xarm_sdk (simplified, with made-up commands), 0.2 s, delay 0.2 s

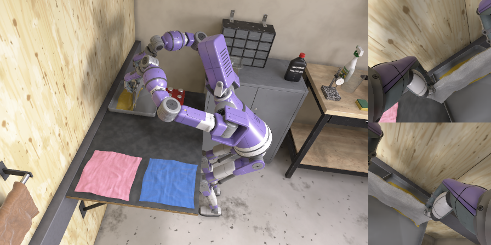R 617 -224 1076, 1 0 -100, 100 -1 1, 0, tips 15 33 123, 20 47 124, 5 49 124, -12 47 121. L 619 -31 1076, 1 0 -100, -100 1 -1, 0, tips 15 -32 124, 20 -45 124, 5 -44 124, -12 -47 121. Base. Camera 313 1155 1980, -1 -73 -69, -99 -7 9
right.set_servo_cartesian([617.0, -223.7, 1076.0, 179.3, 0.2, 89.7])
right.set_gripper_position(0)
right.move_thumb(15.4, 32.8, 123.2)
right.move_index(20.0, 46.7, 124.3)
right.move_middle(4.6, 49.0, 124.4)
right.move_ring(-12.4, 47.0, 121.1)
left.set_servo_cartesian([619.4, -31.5, 1075.7, -179.4, 0.1, -90.8])
left.set_gripper_position(0)
left.move_thumb(15.2, -32.1, 123.7)
left.move_index(19.8, -45.2, 123.8)
left.move_middle(4.8, -44.1, 123.8)
left.move_ring(-12.3, -47.2, 121.3)
base.move(0.0, 0.0, 0.0)

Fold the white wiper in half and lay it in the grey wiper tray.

right.set_servo_cartesian([634.0, -234.8, 1070.2, 178.0, 0.0, 89.3])
right.move_thumb(16.3, 42.6, 120.1)
right.move_index(19.6, 38.8, 120.7)
right.move_middle(4.7, 46.6, 123.2)
right.move_ring(-12.4, 47.4, 121.6)
left.set_servo_cartesian([636.4, -42.6, 1070.4, -178.3, 0.2, -90.8])
left.move_thumb(16.5, -44.0, 120.4)
left.move_index(19.5, -38.2, 120.9)
left.move_middle(4.8, -43.5, 122.9)
base.move(0.0, 0.1, 0.0)
